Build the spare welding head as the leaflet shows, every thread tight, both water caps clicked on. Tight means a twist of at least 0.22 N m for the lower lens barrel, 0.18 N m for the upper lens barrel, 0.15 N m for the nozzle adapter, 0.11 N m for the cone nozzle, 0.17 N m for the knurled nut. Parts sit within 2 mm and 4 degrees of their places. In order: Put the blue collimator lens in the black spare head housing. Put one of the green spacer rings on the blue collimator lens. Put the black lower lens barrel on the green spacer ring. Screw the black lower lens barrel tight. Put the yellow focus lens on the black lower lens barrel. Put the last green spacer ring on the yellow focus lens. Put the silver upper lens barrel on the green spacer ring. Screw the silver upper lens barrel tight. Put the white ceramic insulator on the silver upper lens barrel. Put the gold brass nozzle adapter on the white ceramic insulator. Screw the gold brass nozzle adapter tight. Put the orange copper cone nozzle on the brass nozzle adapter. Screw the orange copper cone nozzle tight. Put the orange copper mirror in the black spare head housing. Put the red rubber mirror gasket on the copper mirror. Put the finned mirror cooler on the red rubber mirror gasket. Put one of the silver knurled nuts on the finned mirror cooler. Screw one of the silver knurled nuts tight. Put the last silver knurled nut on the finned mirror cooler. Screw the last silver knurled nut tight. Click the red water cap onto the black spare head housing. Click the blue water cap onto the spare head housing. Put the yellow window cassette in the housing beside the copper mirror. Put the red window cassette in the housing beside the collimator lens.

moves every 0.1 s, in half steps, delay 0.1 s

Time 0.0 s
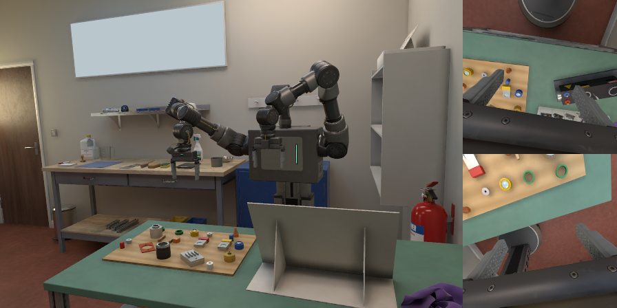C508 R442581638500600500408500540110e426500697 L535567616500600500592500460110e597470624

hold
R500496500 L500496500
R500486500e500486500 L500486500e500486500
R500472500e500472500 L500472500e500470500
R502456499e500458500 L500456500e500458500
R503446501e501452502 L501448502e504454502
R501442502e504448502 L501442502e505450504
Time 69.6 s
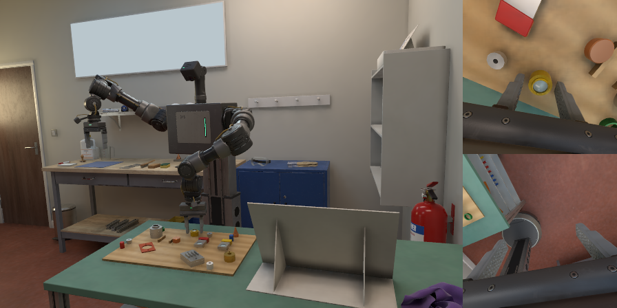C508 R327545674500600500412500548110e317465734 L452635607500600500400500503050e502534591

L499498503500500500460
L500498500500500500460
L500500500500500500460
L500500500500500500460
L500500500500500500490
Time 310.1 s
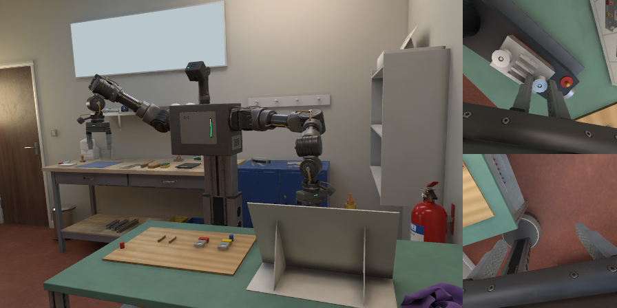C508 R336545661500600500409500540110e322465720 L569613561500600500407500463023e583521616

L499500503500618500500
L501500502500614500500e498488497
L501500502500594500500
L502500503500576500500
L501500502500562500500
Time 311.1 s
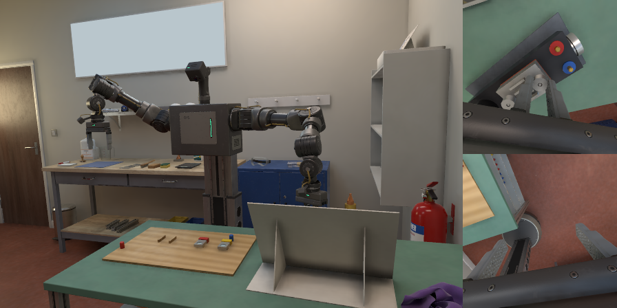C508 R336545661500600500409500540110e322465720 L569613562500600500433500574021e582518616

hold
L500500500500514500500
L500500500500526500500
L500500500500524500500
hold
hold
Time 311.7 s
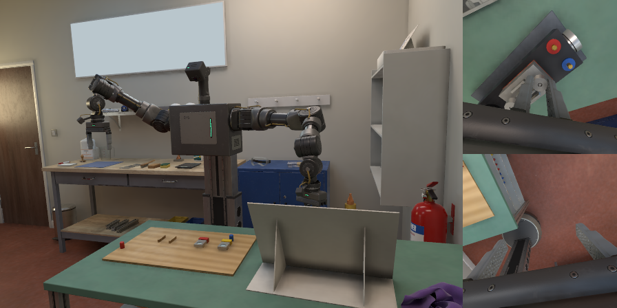C508 R336545661500600500409500540110e322465720 L569613562500600500442500581021e582518615

L500500500500504500500
hold
hold
L500500500500502500512
hold
hold
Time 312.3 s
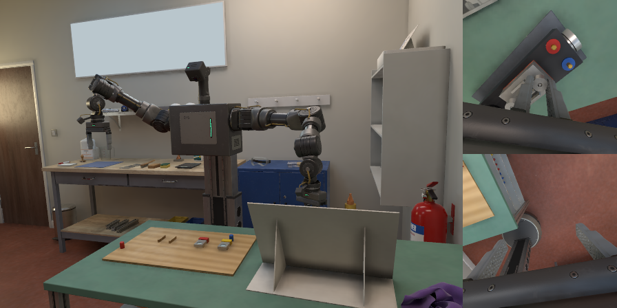C508 R336545661500600500409500540110e322465720 L569613562500600500442500582021e582518615

hold
L497490499
L494474502
L471460500
L435452499
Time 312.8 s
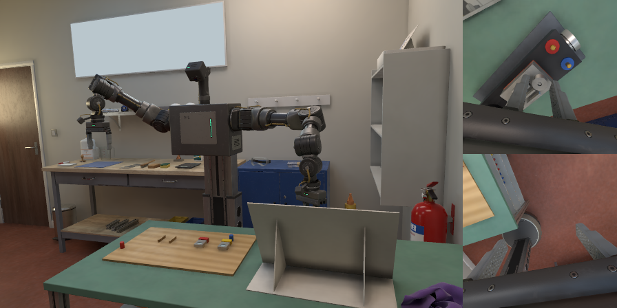C508 R336545661500600500409500540110e322465720 L569611562500600500443500582033e582517616

L399458499500498500500
L375470498e458480465
L366486499500496500500e443486456
L359492496e432490451
L360498498500496500500e424496449
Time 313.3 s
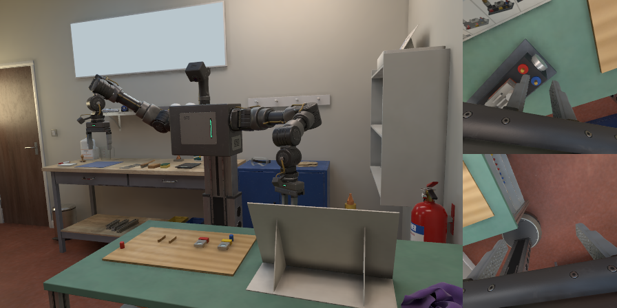C508 R336545661500600500409500540110e322466720 L545603561500600499442500581033e575513610

L360502498e417498449
L360506498500496500500e405502450
L360508498501496502500e396498453
L361510500501496502500e389490458
L363510499500496500500
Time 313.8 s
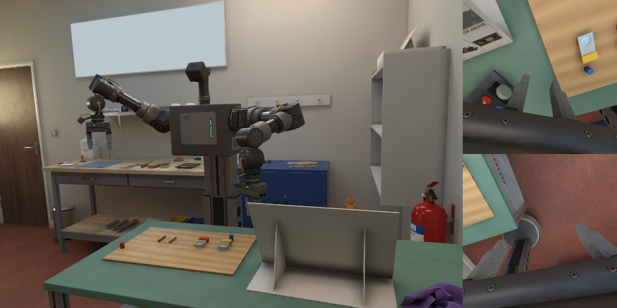C508 R336545661500600500409500540110e322465720 L511604561500600500439500579033e554512598

L363508499
L360512498500496500500
L362512497
L360514498
L363514499498498501500
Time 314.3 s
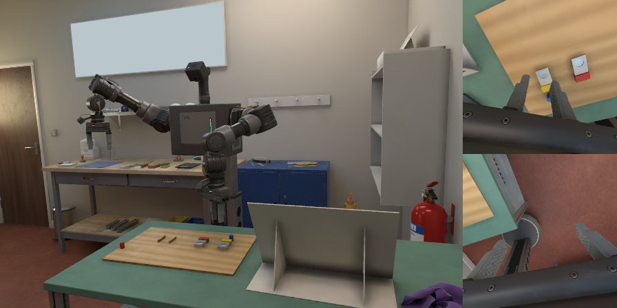C508 R336545661500600500409500540110e322465720 L477606560500600500437500577033e524514591

L366516499498496501500
L373516499
L387518499
L413518499
L444518498500498500500
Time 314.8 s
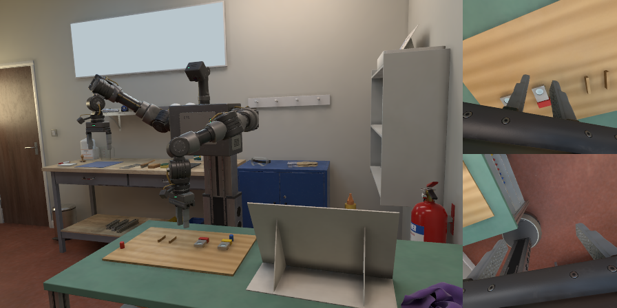C508 R336545661500600500409500540110e322465720 L446610560500600500435500576033e492519594

L470514498
L489508498
hold
L502500499498500501500
hold
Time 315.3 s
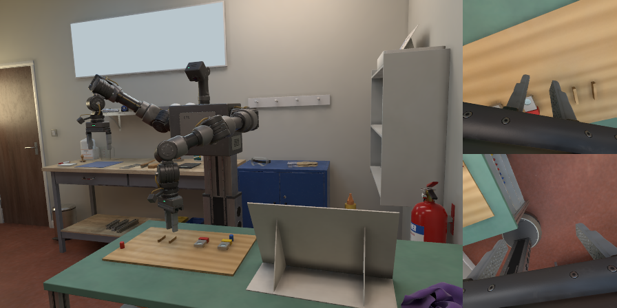C508 R336545661500600500409500540110e322465720 L438613560500600500435500576033e480523599

hold
B500500499
B500500491
B500500475
R499500503 L497500502 B500500457
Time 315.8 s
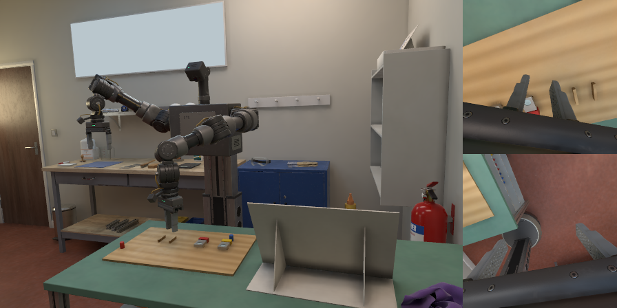C508 R336545662500600500409500541110e322465721 L437613560500600500435500576033e480523598

R494500506 L493498504 B500500443
B500500433
L496498505 B500500431
R502500503 L499500503500502500500 B500500433
L502500499 B500500443
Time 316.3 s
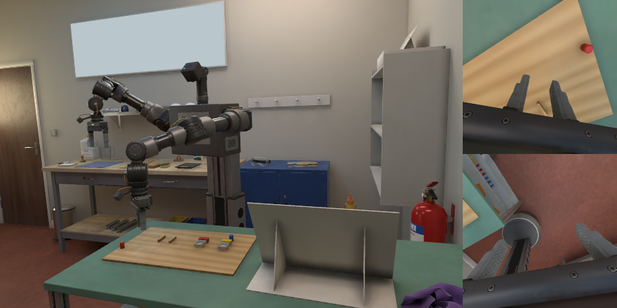C508 R325545690500600500419500559110e323465751 L402613570500600500452500588033e453523598

L505500497 B500500456
R502498496 B500500473
R501498494 L504500495500498500500
R502498492 L504500495
hold
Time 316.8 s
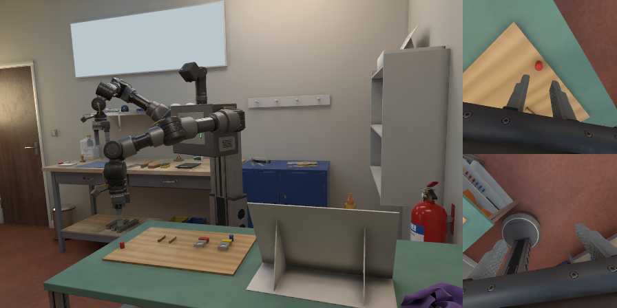C508 R321545710500600500428500569110e328466770 L382613580500600500465500594033e436523601

hold
hold
hold
hold
hold
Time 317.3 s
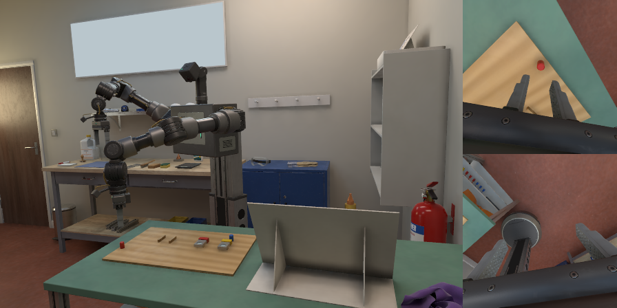C508 R321545709500600500428500569110e328465769 L382613580500600500464500593033e436523601

R502500499
hold
hold
L497508502500490500500
L495520503500476500500
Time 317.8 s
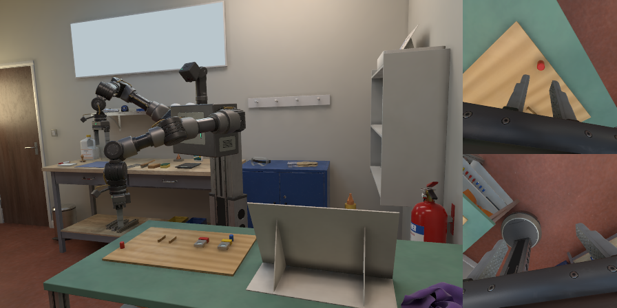C508 R321545709500600500428500569110e328465769 L383613579500600500464500593033e436523601

L495536503500456500500
L497544502500440500500
L498548501500432500500
L500546500500434500500
L500538500500448500500
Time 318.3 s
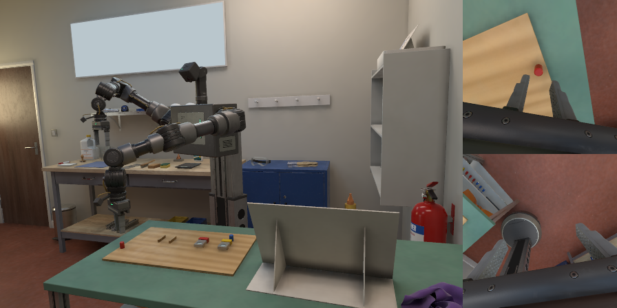C508 R321545709500600500428500569110e328465769 L382621580500600500432500573033e433531605

L501530502498466501500
L500518500498482501500
hold
hold
hold
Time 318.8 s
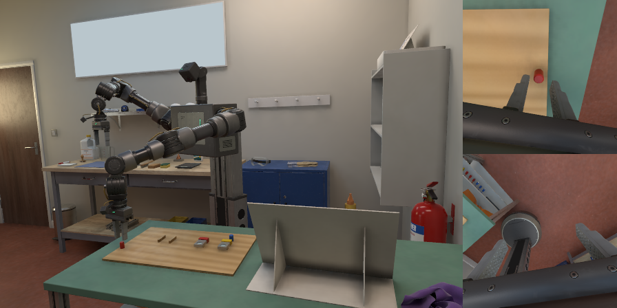C508 R321545709500600500428500569110e328465769 L382628580500600500414500552033e431537608

L502518499
L503536498
L504546499
L502538499
L500524500
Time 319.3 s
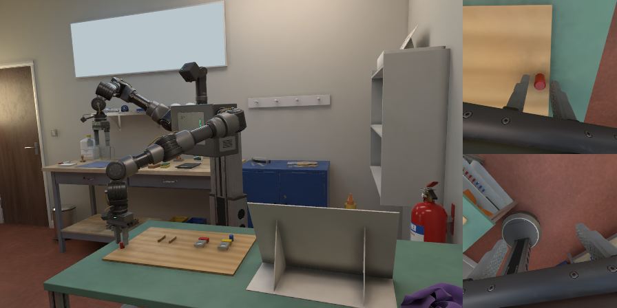C508 R321545709500600500428500569110e328465769 L382634580500600500415500552033e429541612

hold
hold
L500500500500500500466
hold
hold
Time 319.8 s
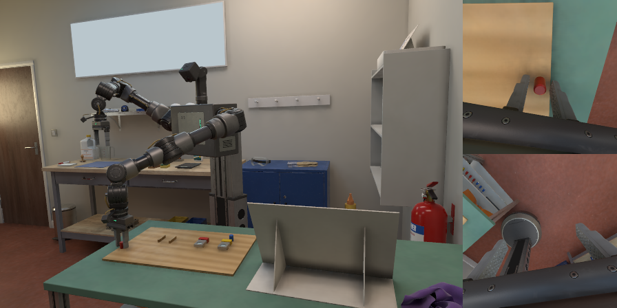C508 R321545709500600500428500569110e328465769 L382636580500600500415500552033e428544616

hold
hold
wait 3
L500490500
L500476500e511478476
L502460499e518462457
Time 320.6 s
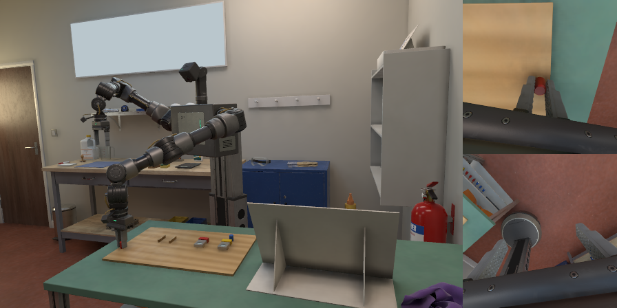C508 R321545709500600500428500569110e328465769 L382636580500600500415500552017e428544615

L502454499e523458454
L502458499e520466465
L501470502e510478479
L501484502e503488491
Le498496497
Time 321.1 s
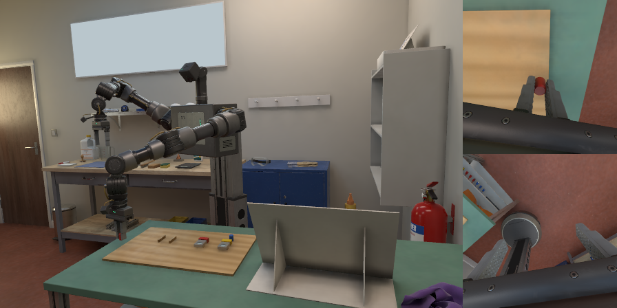C508 R322545709500600500428500569110e328465769 L382627580500600500415500552017e432536607

hold
hold
hold
B500500503
B500500511
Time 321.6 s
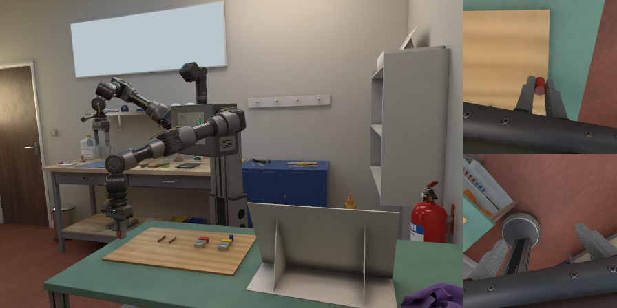C508 R321545709500600500428500569110e328465769 L382626580500600500415500552017e433535607

B500500523
R502500496 L503500498 B500500537
R503498493 B500500548
B500500558
R504498495 L505502497 B500500566
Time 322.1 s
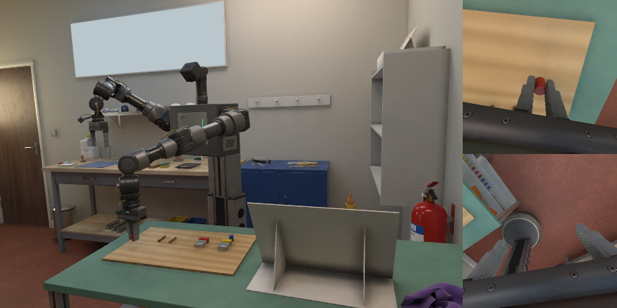C508 R324545692500600500420500560110e324465755 L400626571500600500409500542017e445535604

B500500573
B500500578
B500500579
B500500580
B500500578
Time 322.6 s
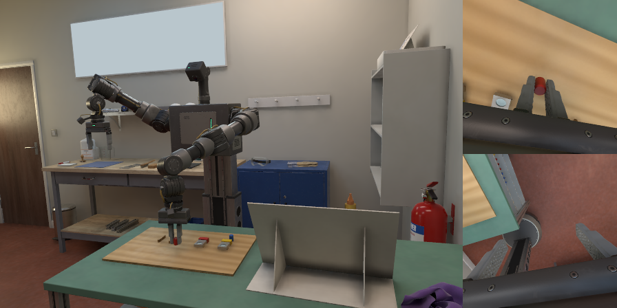C508 R340545654500600500407500536110e322465717 L446626559500600500401500516017e479535602

B500500575
B500500570
B500500562
B500500552
L498498501 B500500542
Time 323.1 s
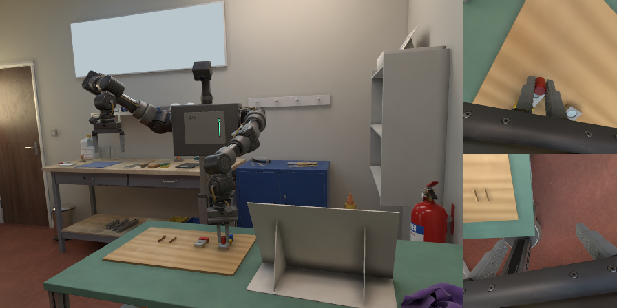C508 R362545625500600500401500512110e330465680 L489626559500600500400500490017e511535610

R497500502 B500500531
L496498501 B500500518
R495500503
L496498501
hold
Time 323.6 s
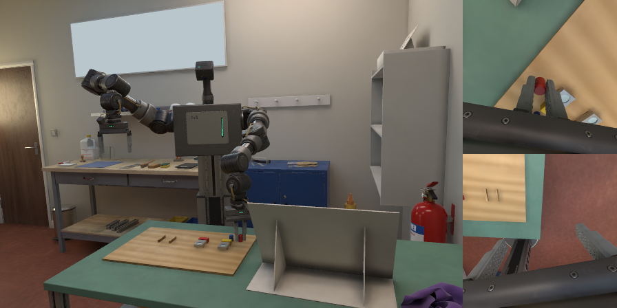C508 R371545617500600500400500504110e335465667 L501626561500600500402500483017e522535615

hold
L502500499
hold
hold
hold
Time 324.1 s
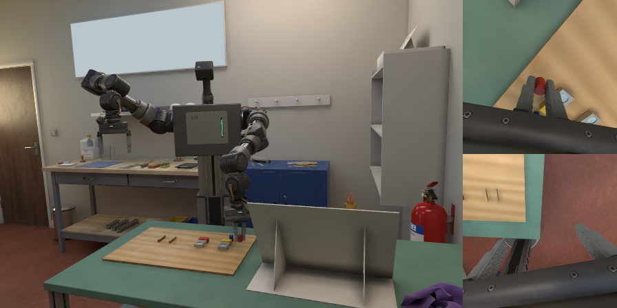C508 R370545618500600500400500504110e335465667 L501626561500600500402500483017e521535615

L510486501500492500500
L525472498500484500500
L556456494500464500500e567462492
L583450496500446500500e586456492
L607442495500426500500e602448498
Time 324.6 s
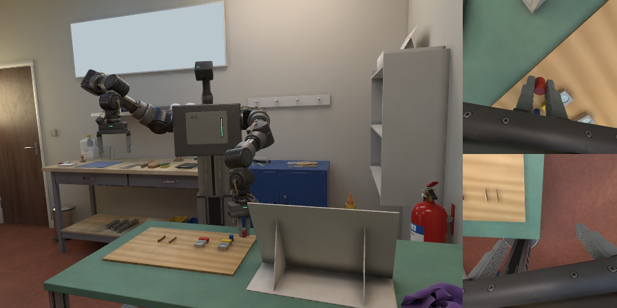C508 R370545618500600500400500504110e335465667 L507620561500600499406500467017e527532614

L614442495501414502500e595450507
L618444495501406502500e586452511
L622446492501402502500e575458513
L620450493500404500500e566462514
L618456495502412499500e548472512
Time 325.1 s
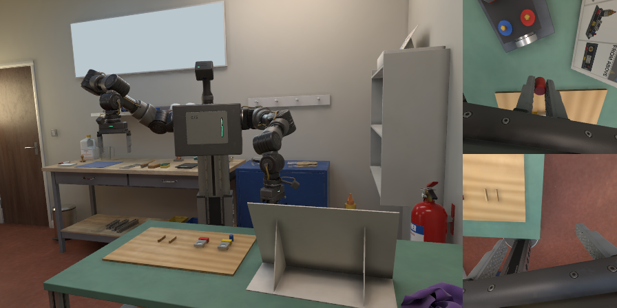C508 R370545618500600500400500504110e335465667 L536607559499600499453499412017e550520615

L608470494502428499500e534484509
Re500500500 L591484493500444500500e523494506
L562504496500464500500e509504503
L534514497500478500500e500510500
L513520501e497514499
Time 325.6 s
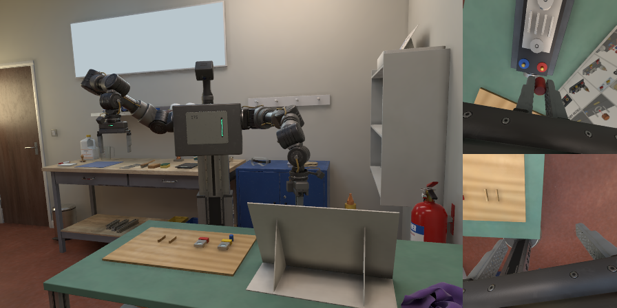C508 R370545618500600500400500504110e335465667 L558602558499600500502500400017e559516617

Le500506500
hold
hold
hold
L496506498500486500500
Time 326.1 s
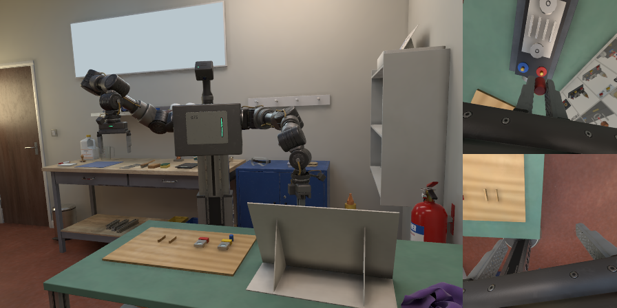C508 R370545618500600500400500504110e335465667 L559604558500600500505500400017e558518617

L491516494500468500500
L488528493500442500500
L491534494500424500500e472532494
L493536497500418500500e476532496
L499534498500426500500e480528499
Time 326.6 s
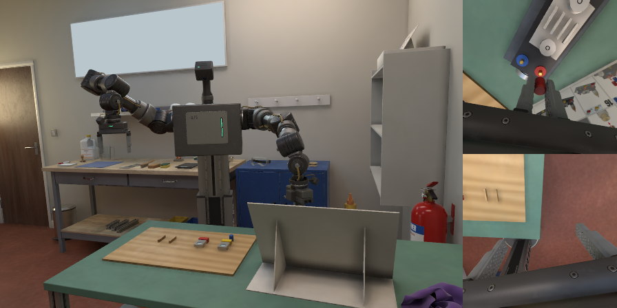C508 R370545618500600500400500504110e335465667 L557610556500600500545500410017e554523616

L499530498500444500500
L500524500500462500500
L500512500499480498500
hold
hold
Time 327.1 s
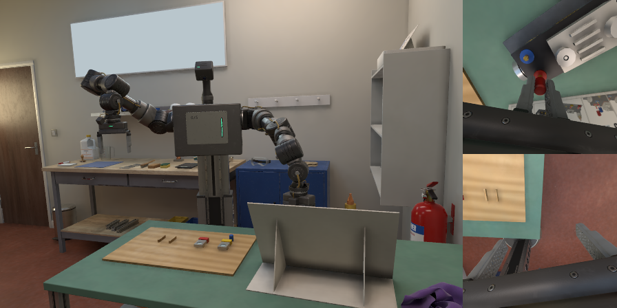C508 R370545618500600500400500504110e335465667 L556615556500600500574499433017e549529615

hold
L500504500
L500510500
L500514500
L500514500
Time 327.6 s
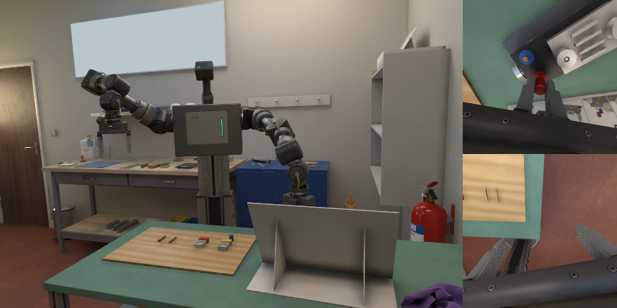C508 R370545618500600500400500504110e335465667 L556616556500600500574499432017e549530616

L502514499
L500516500
L500518500
L500518500
hold
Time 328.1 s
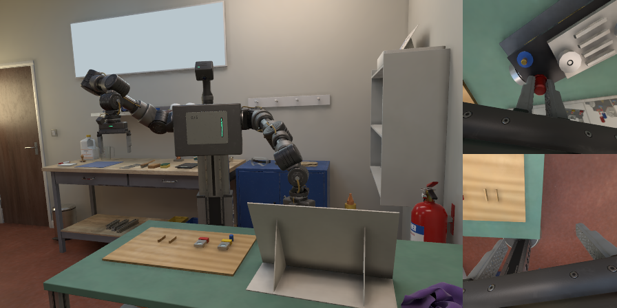C508 R370545618500600500400500504110e335465667 L556620556500600499574499432017e546533616

hold
hold
hold
L502502499
hold
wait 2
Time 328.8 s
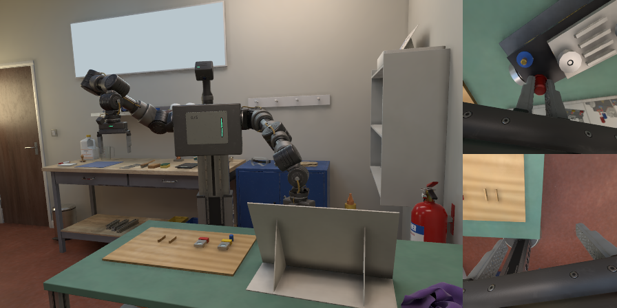C508 R370545618500600500400500504110e335466667 L556620556500600500574500433017e545534615

L500500500
hold
hold
hold
L500500500500500500511
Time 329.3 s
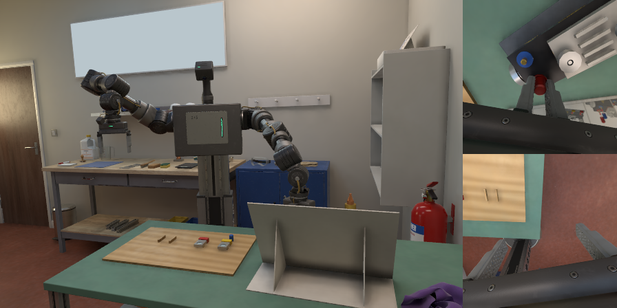C508 R370545618500600500400500504110e335465667 L556620556500600500574499432017e545533615

hold
hold
hold
L500496500
L500486500
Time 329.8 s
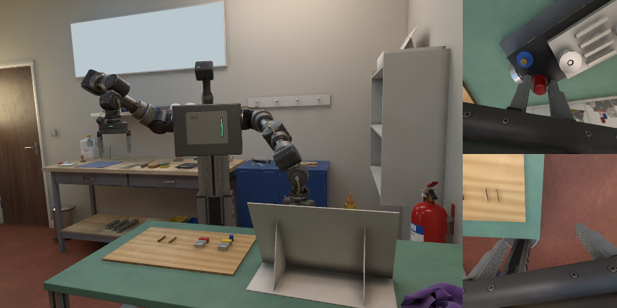C508 R370545618500600500400500504110e335465667 L556620556500600500574500433028e545534615

L501470502e532468501
L498452504500498500500e550448503
L485444510501496502500
L454452525501494502500
L424468540500490500500e559460514
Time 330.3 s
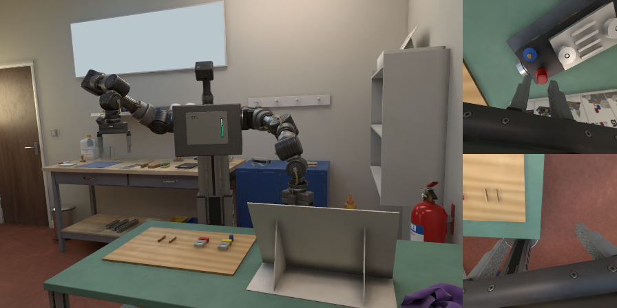C508 R370545618500600500400500504110e335466667 L555611557500600500575500434028e553525616

L398486552500486500500e544464512
L385500561500482500503e518474505
L380512564501482502500e497494499
L378516563501480502504e478500493
L378526563501480502500e464512488
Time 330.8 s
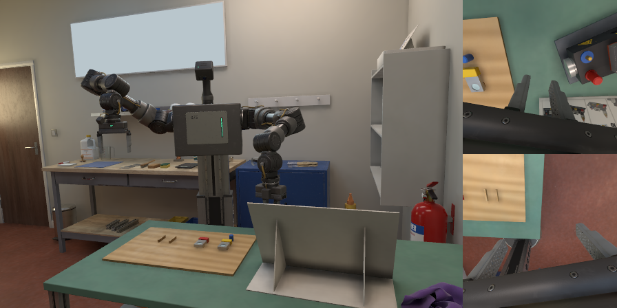C508 R370545618500600500400500504110e335465667 L529609570500600499583499444032e561518618

L380528561501480502500
L386536560501480502500
L394546557501482502500
L412556545500484500500
L437558532500488500500
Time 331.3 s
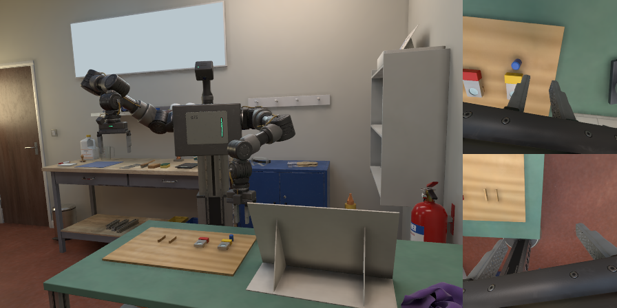C508 R370545618500600500400500504110e335465667 L502618584500600499591500458032e550524615

L464554518
L487540509501496502500
L498522504
L500508500
hold
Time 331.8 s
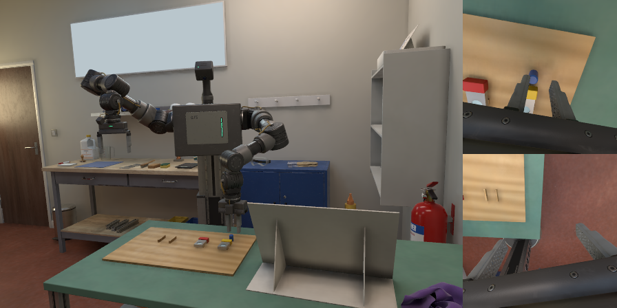C508 R370545618500600500400500504110e335465667 L495628588500600500593500463032e543533615

hold
L498500501
L489504502
L482512502
L484524501
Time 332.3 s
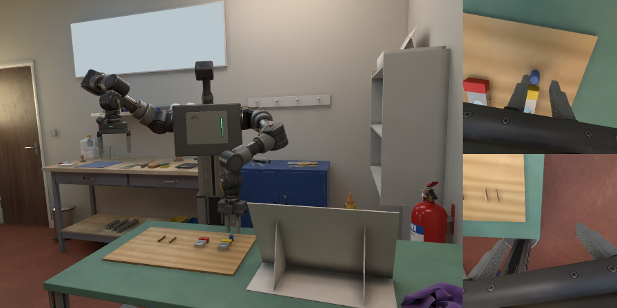C508 R370545618500600500400500504110e335465667 L494629588500600500593500463032e542534615

L491536501e481514500
L497536499e487516502
L500530500
L502516499
hold
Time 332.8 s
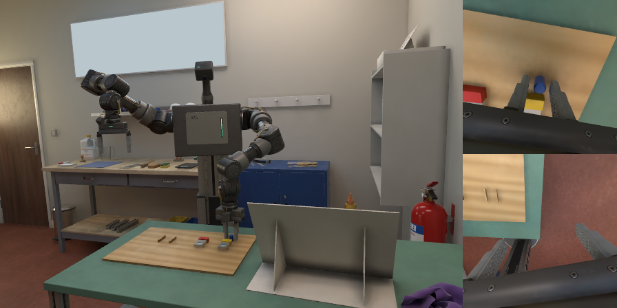C508 R370545618500600500400500504110e335466667 L492636588500600500593500463032e538537615

L500500500
L498500501500500500468
hold
L500500500
hold
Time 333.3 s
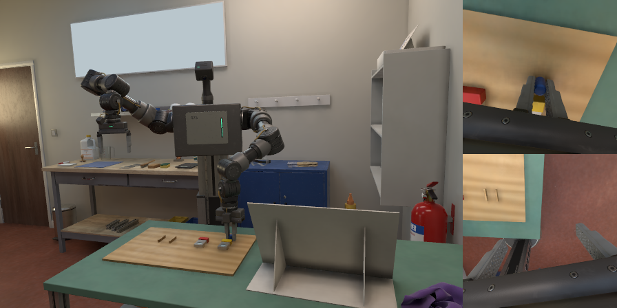C508 R370545618500600500400500504110e335466667 L492636588500600500593500463017e538538616

hold
hold
L514492496
L532484491
L559472481
L579466475
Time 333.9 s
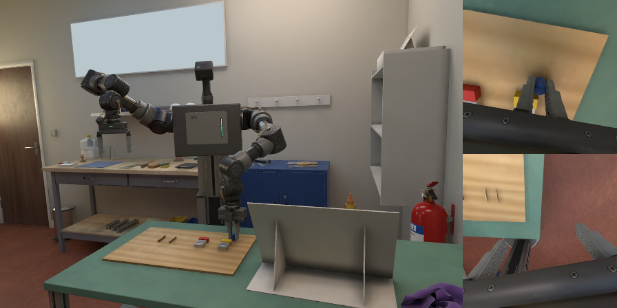C508 R370545618500600500400500504110e335466667 L496634587500600500593500463017e540537616

L596458468
L607452466
L611450466e570454512
L610450464
L612450463
